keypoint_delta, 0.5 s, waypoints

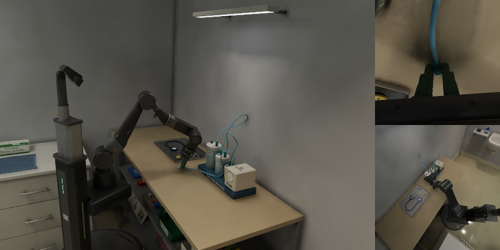R 0 803 1705, -32 94 15, -43 0 -90, 13. Base. Camera 833, 1 29 96, 100 -4 0

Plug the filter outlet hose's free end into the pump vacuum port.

R475360376596495528613508552 B500500500
